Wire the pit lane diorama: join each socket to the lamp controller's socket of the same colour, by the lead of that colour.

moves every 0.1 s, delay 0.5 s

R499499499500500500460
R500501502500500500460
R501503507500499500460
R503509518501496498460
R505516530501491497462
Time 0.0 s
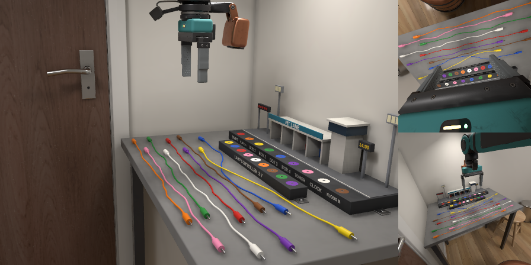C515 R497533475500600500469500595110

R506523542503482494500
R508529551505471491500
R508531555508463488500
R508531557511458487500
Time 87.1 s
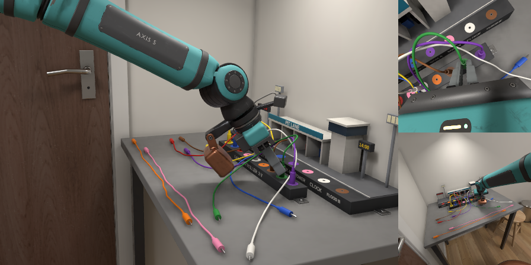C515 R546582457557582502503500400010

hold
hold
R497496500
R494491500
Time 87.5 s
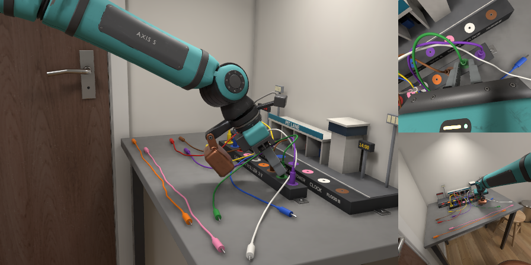C515 R546582457557582502503500400020

R487481500
R478468499
R468456499
R460445500500501501500
R452445504500505505500
R445451512501512511500
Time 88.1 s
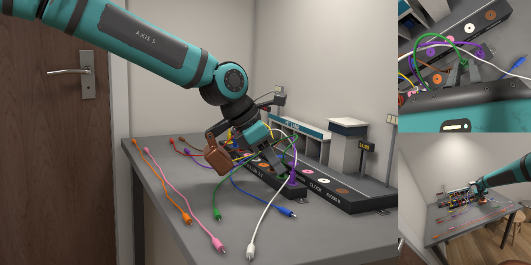C515 R546581457557582502503500400020

R440466523502519518500
R439483533503526524500
R439498541506530528500
R440508545509532530500
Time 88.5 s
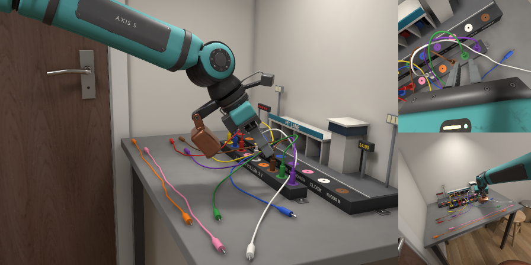C515 R537569457557582501502500400020

R440512546512533531500
R440512546515533530500
R441513547517533529500
R441513547520533527500
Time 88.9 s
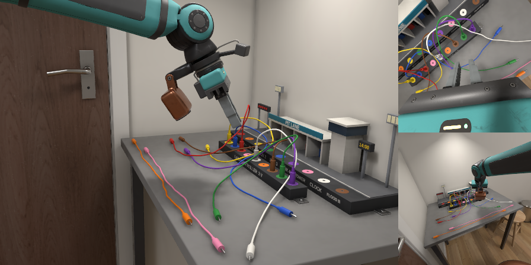C515 R519556463543590494485501401020

R443514548523533525500
R445516548525533522500
R449520550527532520500
R453525552527530517500
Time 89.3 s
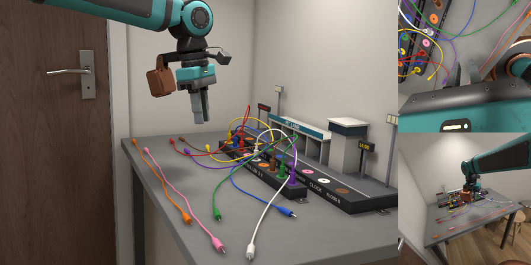C515 R500559477510599496450501413020

R460530552525525514500
R468532549520518509500
R477530541513511506500
R486523530
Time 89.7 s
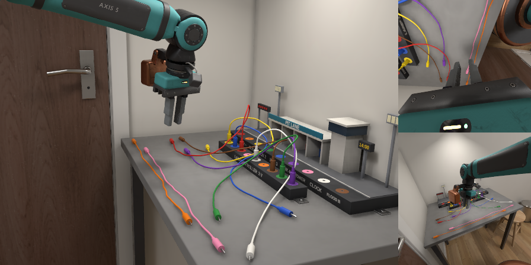C515 R481564493485597521422501438020

R492515519
R496508510502501500500
hold
R499500500501500500500
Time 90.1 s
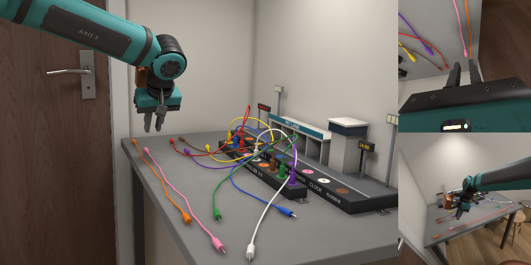C515 R467573509480584551407500463020

hold
hold
R499502501504500501500
R498506503509500503500
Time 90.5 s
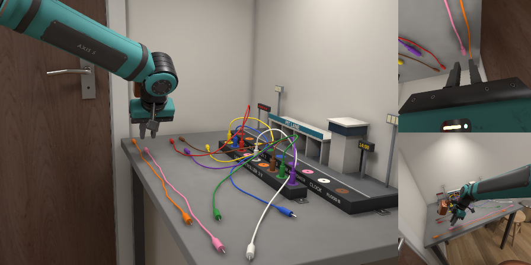C515 R464579517481580556405500467020

R497515505517500506500
R496521507523500508500
R497522505521501507500
R499518503516501505500
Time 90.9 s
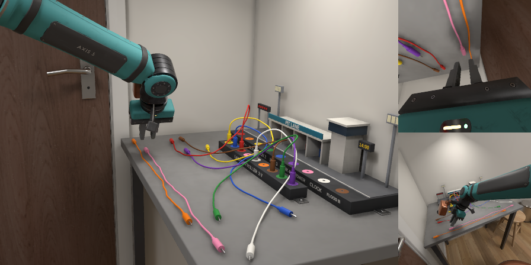C515 R464579518480580557405500467020

R501511501509501503500
R503505501
R506502501
R507499502501500500500
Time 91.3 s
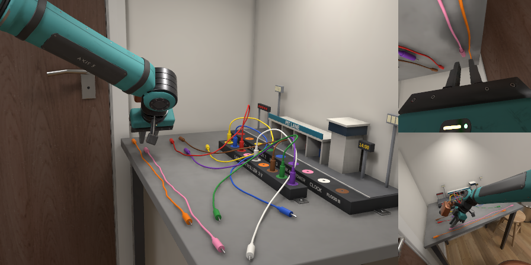C515 R463583519476569568406500467020

R506499502
R504499501
R500501500
R497502498
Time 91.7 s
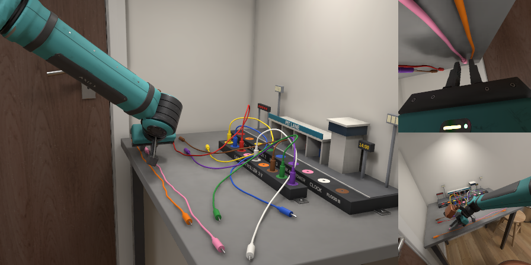C515 R463588520474558577405500468020

R496502498
R497501498500500500480
hold
hold
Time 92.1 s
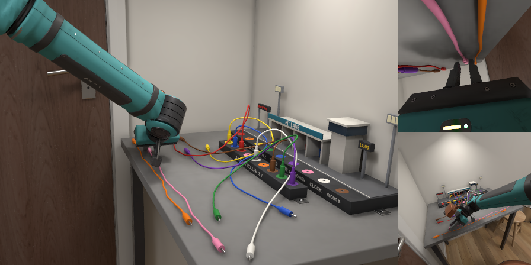C515 R465589521474557578405500468020

hold
hold
hold
R499498499
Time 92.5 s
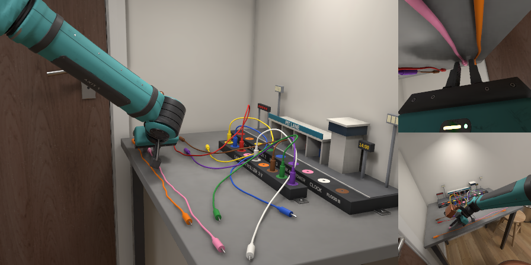C515 R465589521474557578405500468012

R500493499
R500484498499500500500
R501468496497499499500
R501453494493497497500
R501440493485490493500
R502433492478482489500
R509433489472474485500
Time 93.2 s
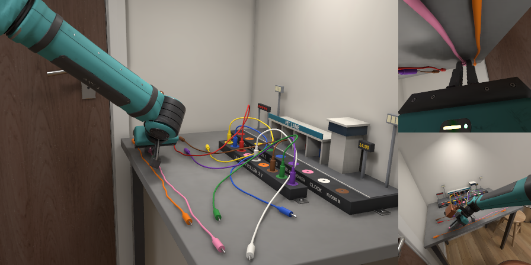C515 R465589521474557578405500468010

R519437486470469482500
R533448482470466478500
R546460479471465475500
R556476477474465472500
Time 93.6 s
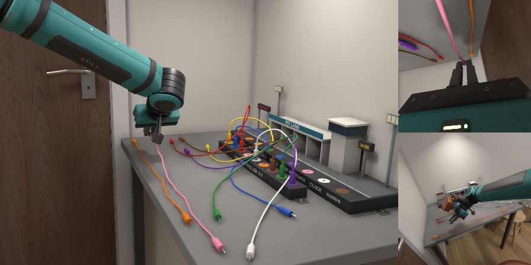C515 R465574519472566570407501462010

R563489476477464470500
R566499476480464467500
R568504476483464465500
R569506476487464464500
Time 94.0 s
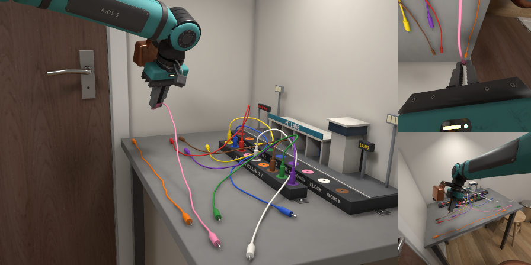C515 R472555515471589534426502433010

R569506476491465465500
R567506478494471471500
R562505479497478478500
R549505484499487486500
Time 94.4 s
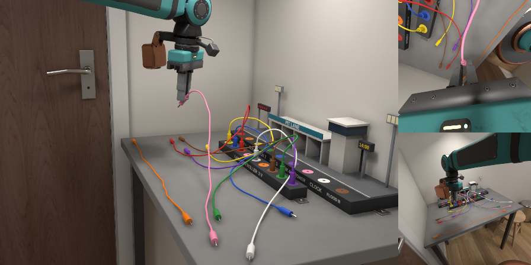C515 R492551507497600503459502409010

R535504488
R519502493
hold
hold
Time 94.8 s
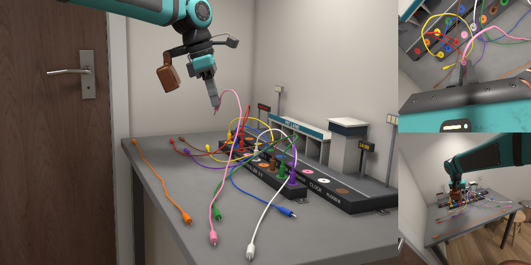C515 R514553500532595499494501400010

hold
hold
R502501500500500498500
R504503500500500496500
